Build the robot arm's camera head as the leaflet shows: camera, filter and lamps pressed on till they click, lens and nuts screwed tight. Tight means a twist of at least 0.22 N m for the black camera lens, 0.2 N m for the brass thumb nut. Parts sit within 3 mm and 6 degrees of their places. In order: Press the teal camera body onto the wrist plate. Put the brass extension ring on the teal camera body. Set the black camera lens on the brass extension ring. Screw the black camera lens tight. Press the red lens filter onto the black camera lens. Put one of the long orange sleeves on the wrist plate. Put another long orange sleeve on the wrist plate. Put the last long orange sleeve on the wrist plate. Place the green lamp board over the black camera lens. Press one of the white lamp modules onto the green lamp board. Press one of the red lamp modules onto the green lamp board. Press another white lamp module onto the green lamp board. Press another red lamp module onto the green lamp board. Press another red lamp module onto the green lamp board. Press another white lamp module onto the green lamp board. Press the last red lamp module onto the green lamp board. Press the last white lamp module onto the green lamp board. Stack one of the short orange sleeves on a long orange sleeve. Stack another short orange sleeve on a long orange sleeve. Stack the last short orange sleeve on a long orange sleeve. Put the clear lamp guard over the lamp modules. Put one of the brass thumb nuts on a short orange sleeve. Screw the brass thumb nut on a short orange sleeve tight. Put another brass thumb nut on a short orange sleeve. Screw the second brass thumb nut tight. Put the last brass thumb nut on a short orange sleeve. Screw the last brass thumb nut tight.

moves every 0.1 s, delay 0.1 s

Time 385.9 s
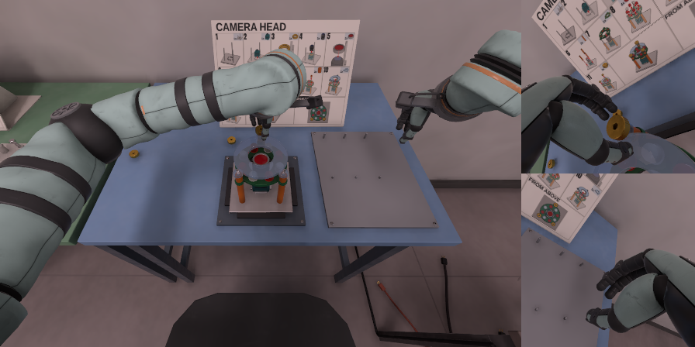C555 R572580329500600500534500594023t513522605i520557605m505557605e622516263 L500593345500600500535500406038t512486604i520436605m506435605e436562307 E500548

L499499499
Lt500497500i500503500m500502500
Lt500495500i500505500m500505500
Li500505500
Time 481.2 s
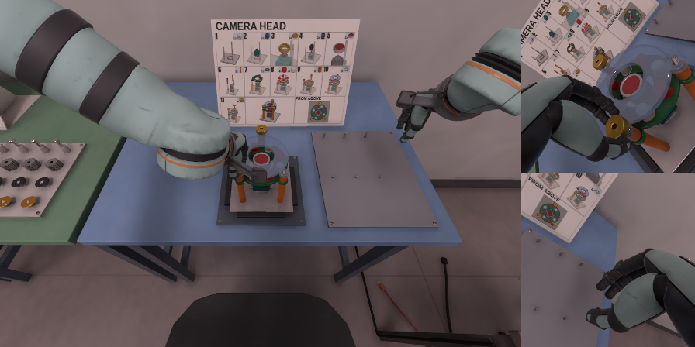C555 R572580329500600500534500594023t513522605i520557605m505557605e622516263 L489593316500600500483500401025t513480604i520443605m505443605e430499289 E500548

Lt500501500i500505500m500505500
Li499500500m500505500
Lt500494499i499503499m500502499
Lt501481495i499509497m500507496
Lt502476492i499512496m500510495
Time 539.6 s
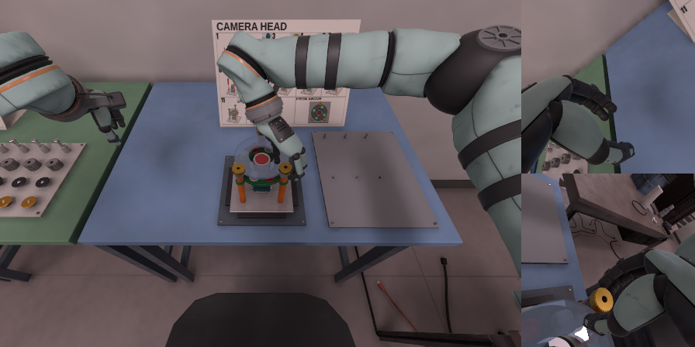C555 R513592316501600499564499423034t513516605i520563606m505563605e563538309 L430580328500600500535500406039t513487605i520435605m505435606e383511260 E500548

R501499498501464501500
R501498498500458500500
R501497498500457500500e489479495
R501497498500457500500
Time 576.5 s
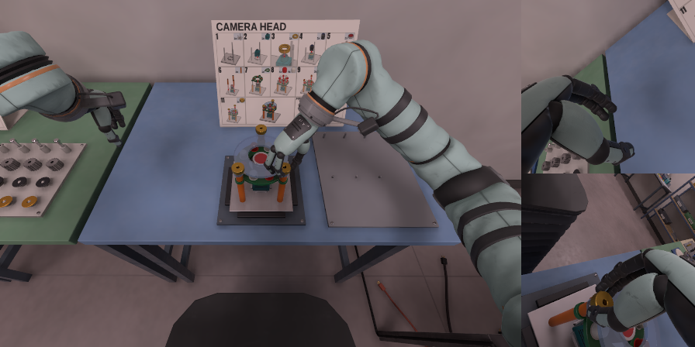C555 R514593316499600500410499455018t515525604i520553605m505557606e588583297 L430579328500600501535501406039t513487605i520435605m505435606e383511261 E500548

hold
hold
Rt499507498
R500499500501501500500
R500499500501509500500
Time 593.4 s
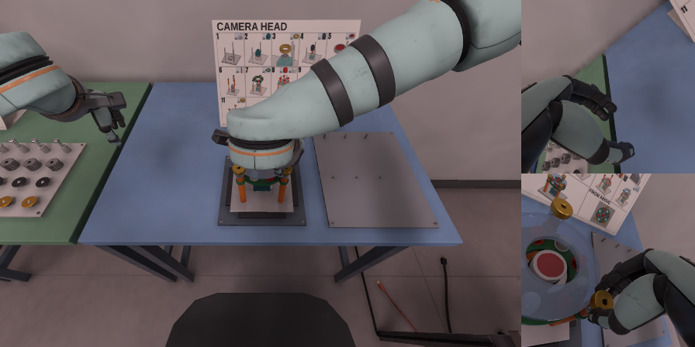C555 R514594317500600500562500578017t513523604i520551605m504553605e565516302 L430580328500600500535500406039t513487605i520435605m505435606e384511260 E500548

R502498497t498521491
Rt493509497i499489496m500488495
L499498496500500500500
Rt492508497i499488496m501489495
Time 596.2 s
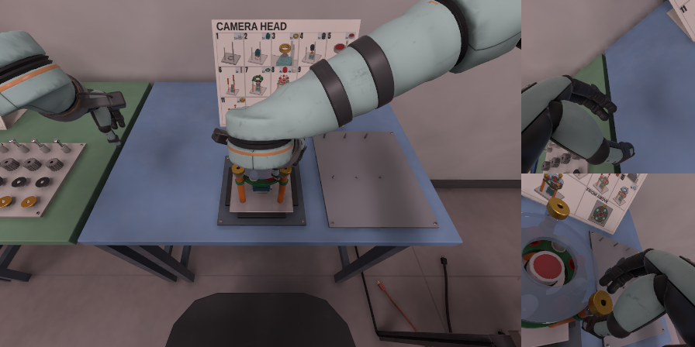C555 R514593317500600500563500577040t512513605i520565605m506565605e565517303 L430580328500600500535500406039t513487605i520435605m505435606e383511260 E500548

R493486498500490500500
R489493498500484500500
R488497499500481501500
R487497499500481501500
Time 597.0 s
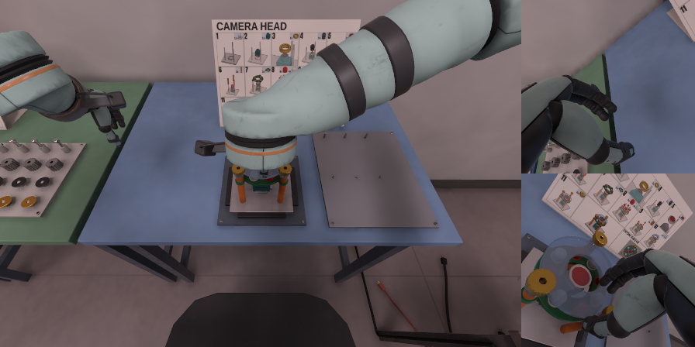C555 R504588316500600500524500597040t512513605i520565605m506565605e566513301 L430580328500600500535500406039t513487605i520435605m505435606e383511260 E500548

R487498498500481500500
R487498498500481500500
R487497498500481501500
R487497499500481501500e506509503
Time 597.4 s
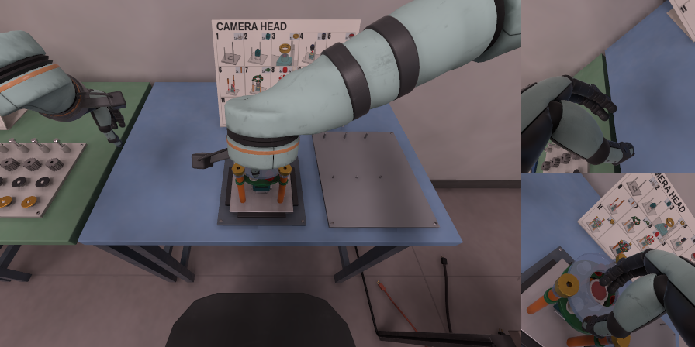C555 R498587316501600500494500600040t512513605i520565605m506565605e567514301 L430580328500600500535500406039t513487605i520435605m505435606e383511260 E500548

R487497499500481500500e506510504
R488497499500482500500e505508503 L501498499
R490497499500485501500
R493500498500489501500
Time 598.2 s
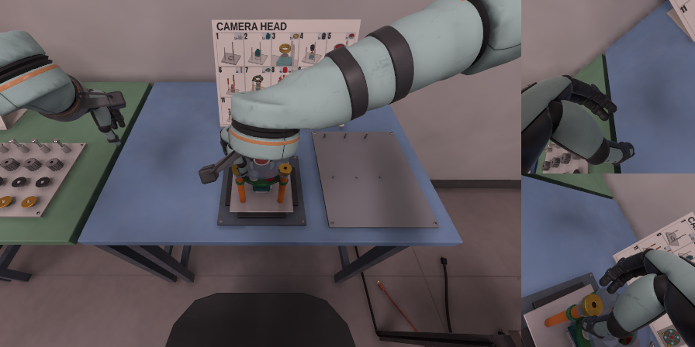C555 R489589316500600500456500590040t512513605i520565605m506565605e569520303 L430580328500600500535500406039t513487605i520435605m505435606e383511260 E500548

R501507498
hold
hold
R501498499
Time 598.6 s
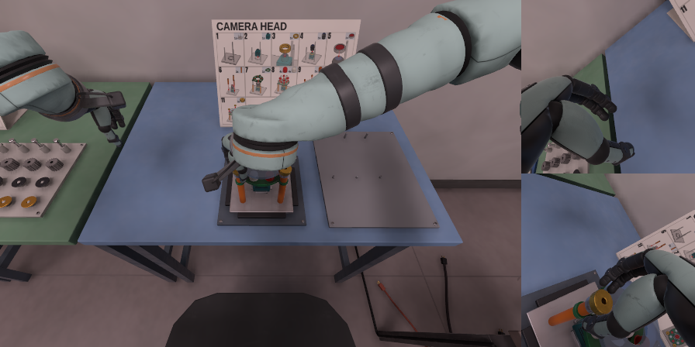C555 R489593315500600500457500590040t512513605i520565605m506565605e569522304 L430580328500600500535500406039t513487605i520435605m505435606e383511260 E500548

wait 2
R501500500
hold
R501499500
Rt500503500i500497500m500498500
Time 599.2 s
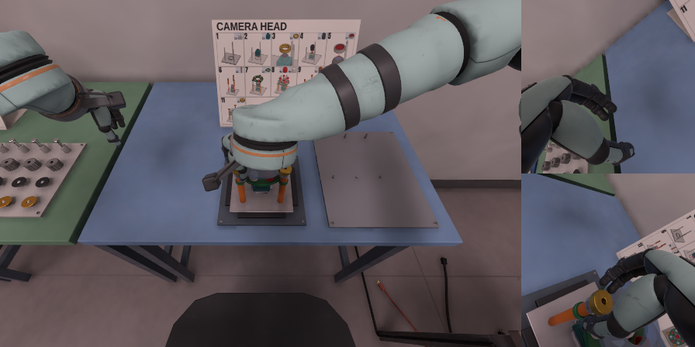C555 R489593316500600500457500590040t512513605i520565605m506565605e569522304 L430580328500600500535500406039t513487605i520435605m505435606e383511260 E500548

Rt500505500i500495500m500496500
Rt500505500i500495500m500496500
R501499499t500505500i500495500m500496500
Rt500505500i500495500m500496500
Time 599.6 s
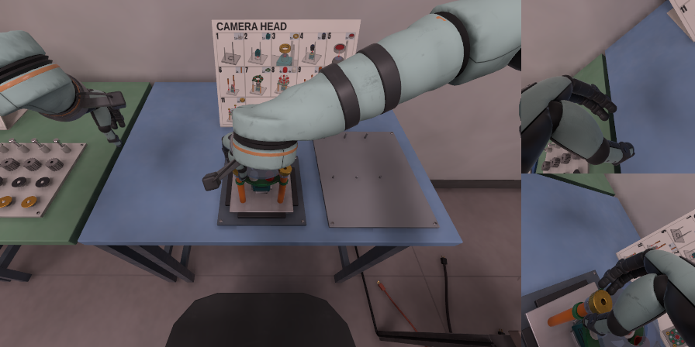C555 R489593316500600500457500590032t513517605i520561605m506562605e569522304 L430580328500600500535500406039t513487605i520435605m505435606e383511260 E500548

Rt500505500i500495500m500496500
Rt500505500i500495500m500496500
Rt500500499i500495500m500496501
Rt500499500i500495500m500496501
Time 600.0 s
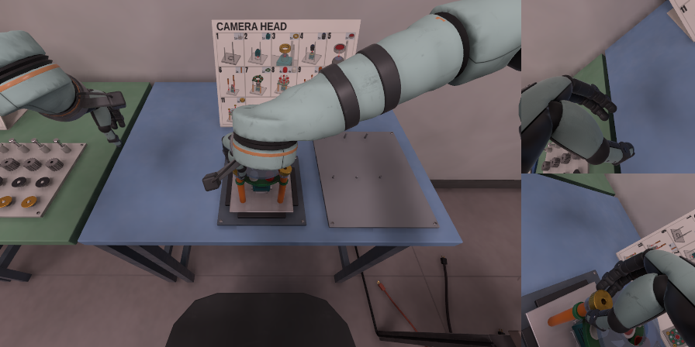C555 R489593316500600500457500590023t513521605i520555605m506557605e569522304 L430580328500600500535500406039t513487605i520435605m505435606e383511260 E500548

Ri500499500m500495500
Rt501507499i499497499m500497499
Rt502520494i498491497m499493496
Rt502525491i498488496m499491495
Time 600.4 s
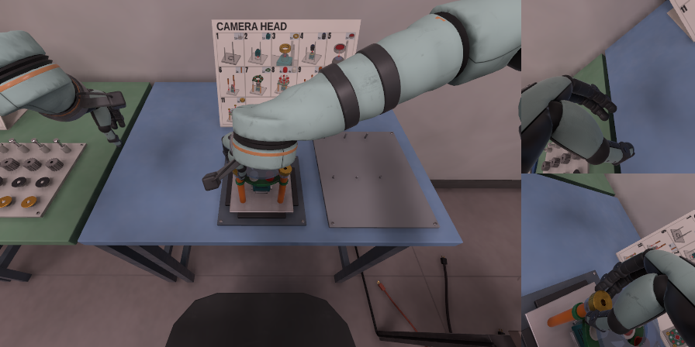C555 R489593316500600500457500590021t513520605i520553606m506554606e569522304 L430580328500600500535500406039t513487605i520435605m505435606e384511260 E500548

hold
Rt502523492i498488496m500490496
Ri498487496
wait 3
R501498499500509500500
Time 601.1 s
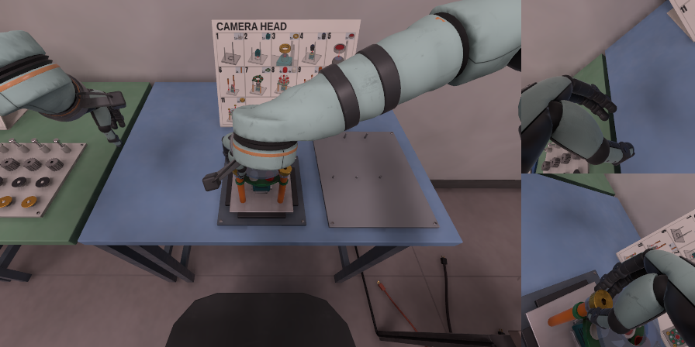C555 R489593316500600500457500590018t512523604i521552606m505554605e569522305 L430580328500600500535500406039t513487605i520435605m505435606e383511260 E500548

R501498499500516500500
R501498499501511500500
R502498499501504500500
Rt506524491i497488495m499488495
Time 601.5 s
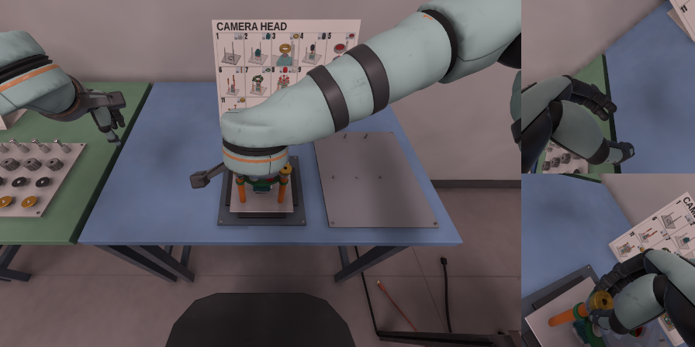C555 R489593316500600500470500595017t510523604i521551606m505554605e565521304 L430580328500600500535500406039t513487605i520435605m505435606e384511260 E500548

Rt507527489i497486494m499487494
R502499499500502500500t507531486i497484493m499485493
R502499500500509500500
R502498500499515500500t507531487
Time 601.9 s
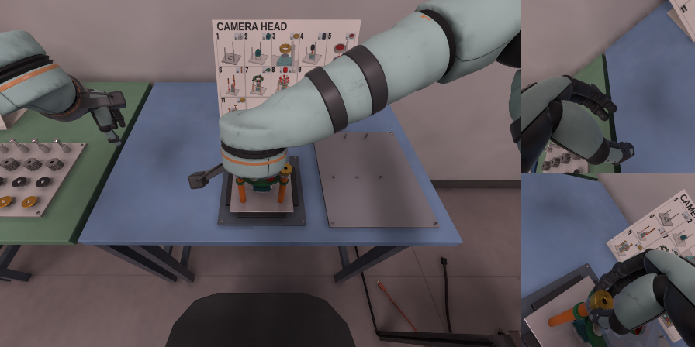C555 R489593316500600500474499597017t510523604i522551605m505554605e564521304 L430580328500600500535500406039t513487605i520435605m505435606e384511260 E500548

R501498500500511499500t508531487
hold
R502498499500501500500
Rt511531486
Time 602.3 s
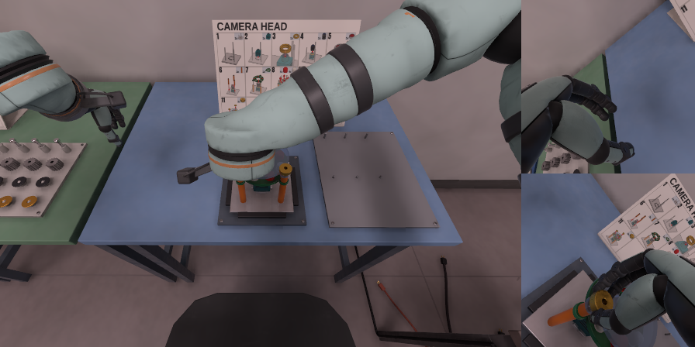C555 R489593316501600500486500599016t508523604i522550605m505554605e560520304 L430580328500600500535500406039t513487605i520435605m505435606e384511261 E500548

R502498499500502500500
R502498499500506500500
R502498499500510500500
R501498499500508500500t511531486i495485493
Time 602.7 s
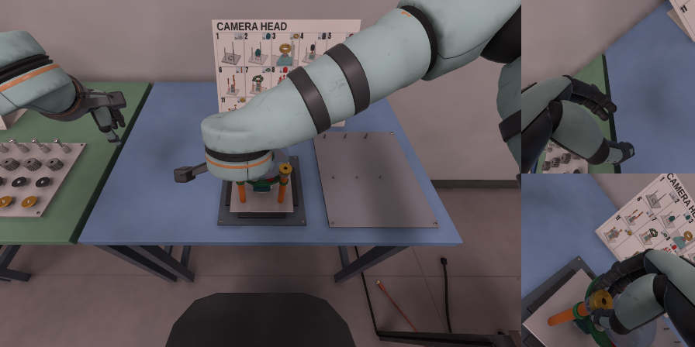C555 R489593316500600500492500600016t509523604i522550605m505554605e559519304 L430580328500600500535500406039t513487605i520435605m505435606e384511260 E500548

hold
hold
Rt513532486i495484493
R502498499500502500500
R502498499500507500500
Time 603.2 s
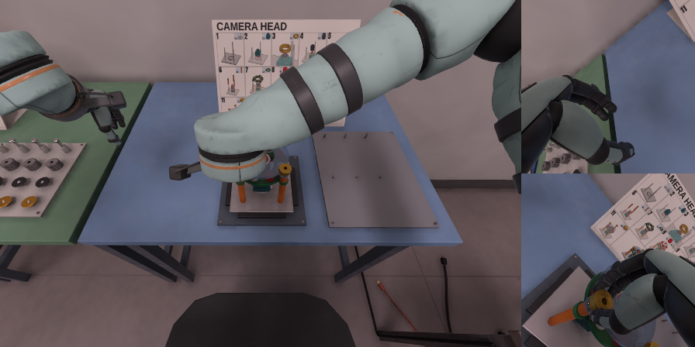C555 R489593316501600500496500600016t509523604i523550605m505554605e557519304 L430580328500600500535500406039t513487605i520435605m505435606e384511260 E500548

R501498499500512500500
R501498499500509500500i493483492
hold
R503499498t495523489i496489495
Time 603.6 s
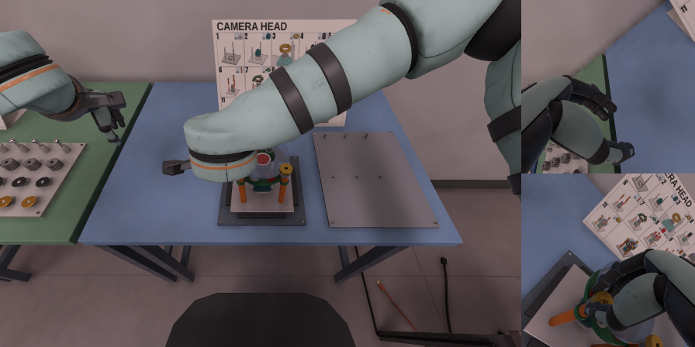C555 R489593316500600500508500600007t522531603i521547604m505554605e555519303 L430580328500600500535500406039t513487605i520435605m505435606e384511260 E500548

Rt493510495i500488495m500487494
Rt493506497
Rt492507497i499487495m499488495
R501498495500500500500t490510496
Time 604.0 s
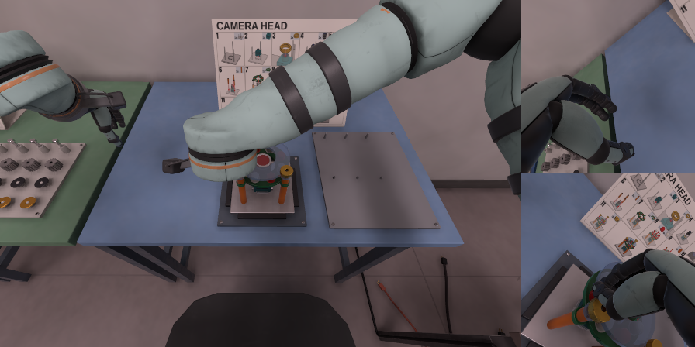C555 R489593316500600500509500600000t527545596i521544603m507547603e555518302 L430580327500600500535500406039t513487605i520435605m505435606e384511259 E500548

Rt489511495i495489496m498487494
Rt489513494i495489496m499487494
Rt489513493i495489495
Rt489510495i496489495m497489495
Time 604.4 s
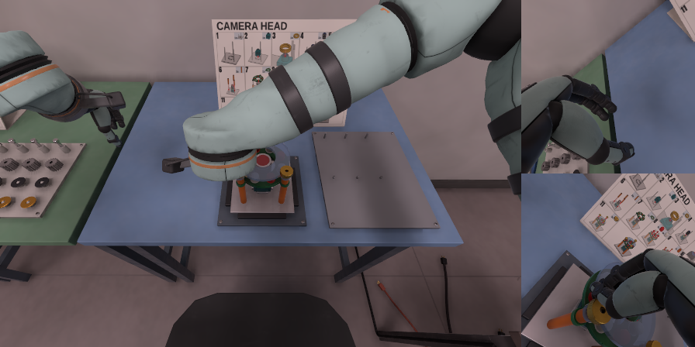C555 R489593316500600500509500600000t527545598i520542604m508545603e555518303 L430580327500600500535500406039t513487605i520435605m505435606e384511259 E500548

Rt487504499i495495499m497492497
R499499495t487496502i497498501m497496499
R499499495t488488504i500501502m498500501
Rt489489503i500501500m499499500
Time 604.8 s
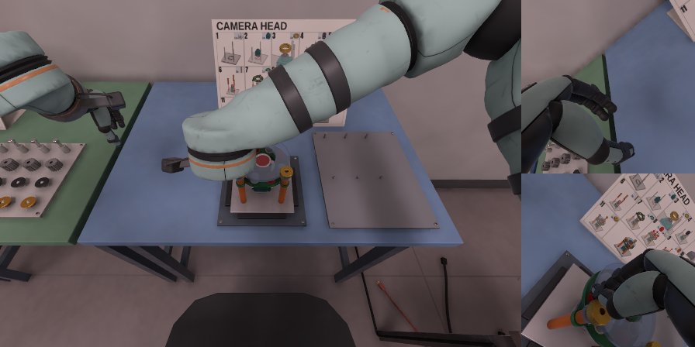C555 R489593316500600500509500600000t525543599i518543605m506545605e554518303 L430580327500600500535500406039t513487605i520435605m505435606e383511259 E500548

Rt490494502i500497499m500496498
R501498498500500500500t491506498i498491497m499490495
Rt493516492i497486493m499485491
Rt494518491i497485492m499484491
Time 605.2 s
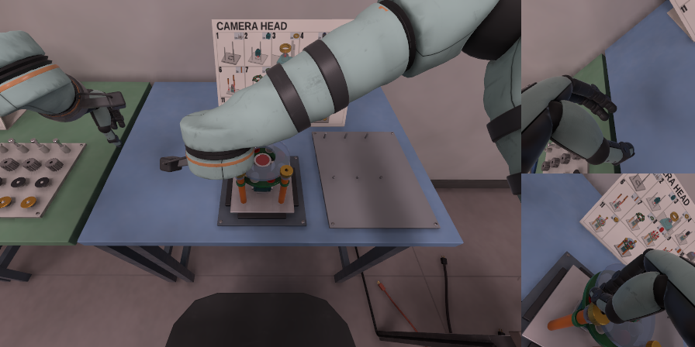C555 R489593317500600500510500600000t524540599i518543606m505547606e554518303 L430580327500600500535500406039t513487605i520435605m505435606e384511259 E500548

Rt493518490
Rt491521490i492487493
Rm501485491
Rt491518490i494490495m501487492
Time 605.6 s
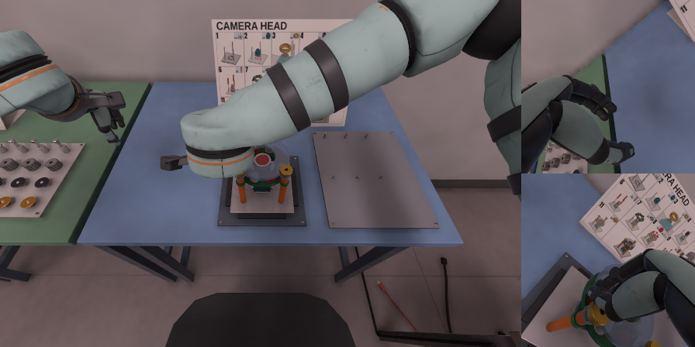C555 R489593317500600500510500600000t527539600i522541605m503545605e554518303 L430580327500600500535500406039t513487605i520435605m505435606e383511259 E500548

Rt489509495i495493498m501490495
R500497497t489500499i497497499m501494497
R500494499t490490502i501500500m501498499
R500489499t491490502i502500500m500498499
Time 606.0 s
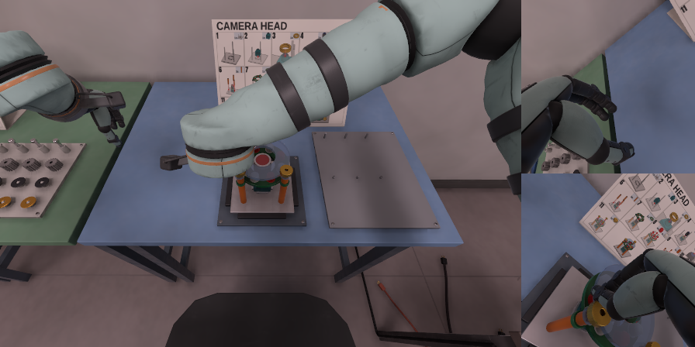C555 R489592317500600500510500600000t524542599i516543606m505546605e554518303 L430580327500600500535500406039t513487605i520435605m505435606e384511259 E500548

R500484497t495493502i501502501
R501483497t495493501i500505501m500501499
R501486499t496487502i501514503m501512501
R501491500t496481501i501520502m500518500
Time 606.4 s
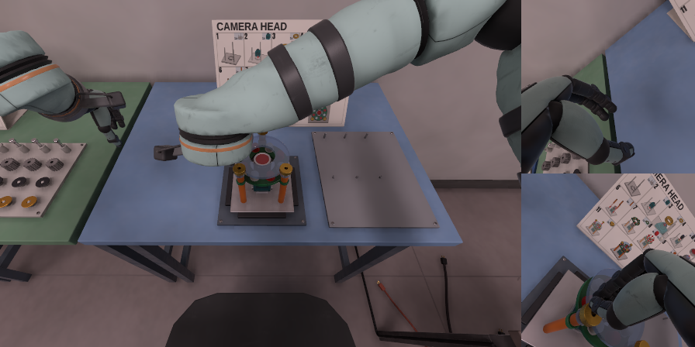C555 R488587318500600500509500600000t518532602i518544606m505544605e555515302 L430580328500600500535500406039t513487605i520435605m505435606e384511260 E500548

R501496500t497483501i501520500m500517500
Rt498490501
Ri501508498
Ri501503498
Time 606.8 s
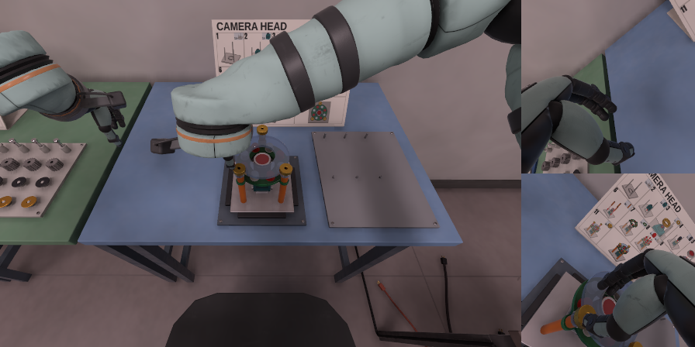C555 R488585318500600500509500600037t514514603i519563608m505563605e555514301 L430580328500600500535500406039t513487605i520435605m505435606e384511260 E500548

hold
R501498499t500501500
R504492500t499501500
R508484500t499501501
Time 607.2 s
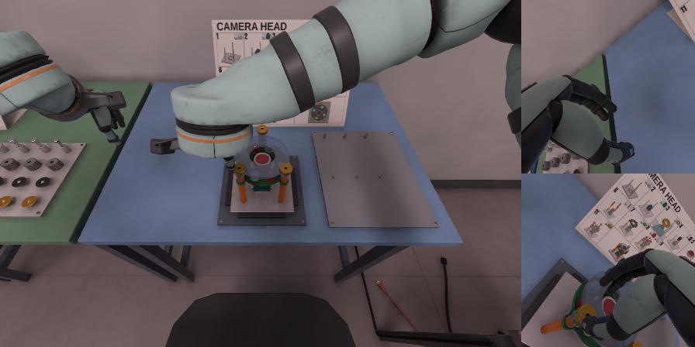C555 R488585318500600500509500600040t513512604i520566606m505565605e555514302 L430580328500600500535500406039t513487605i520435605m505435606e384511260 E500548

R523485502500502500500
R541493504500504500500
R550497505500504500500
R552498505500504500500
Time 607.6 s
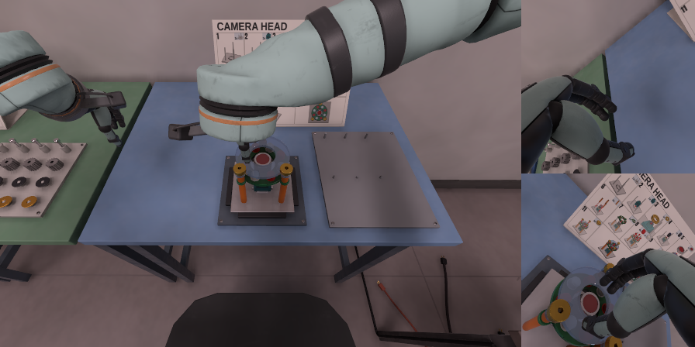C555 R498581319500600500512500599040t513513605i520566606m505565605e566511300 L430580328500600500535500406039t513487605i520435605m505435606e384511260 E500548

R551499505500505500500e547505490
R550499505500505500500e546505486
R550498505500504499500e544502481
R550498505500504499500e543504478
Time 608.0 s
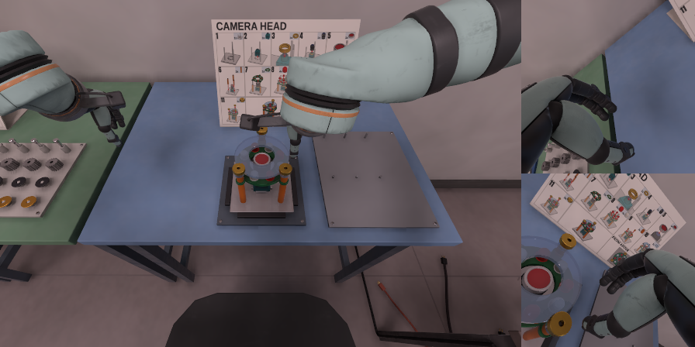C555 R520580322499600500518500598039t512513605i520566606m505565605e586511294 L430580328500600500535500406039t513487605i520435605m505435606e383511260 E500548

R550498505499505499500
R551498506499505499500
R551498506500504500500
R550498505500504500500
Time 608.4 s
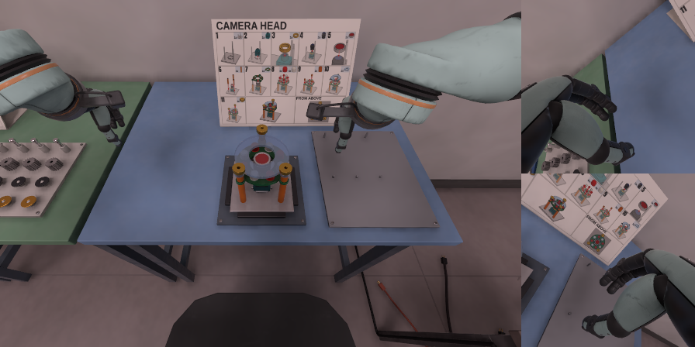C555 R542580325500600500525500597039t512513605i520566606m505565605e606513283 L430579328500600500535500406039t513487605i520435605m505435606e383511260 E500548

R550498505500505499500
R549498505500505499500
R541498504
R530499502501502499500
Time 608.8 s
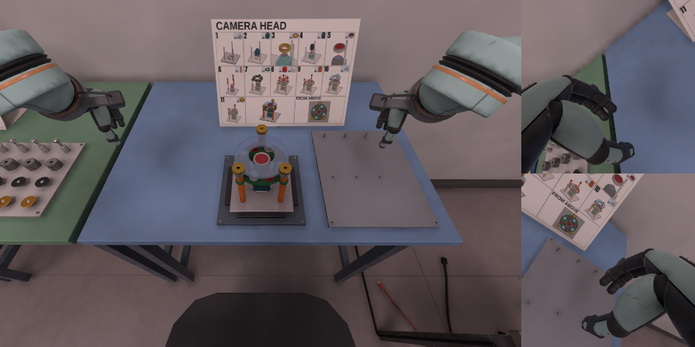C555 R564579328499600500531501595039t512513605i520566606m505565605e620518268 L430579328500600500535500406039t513487605i520435605m505435606e383511260 E500548

R517499501501502499500
hold
hold
R499498499500500500500
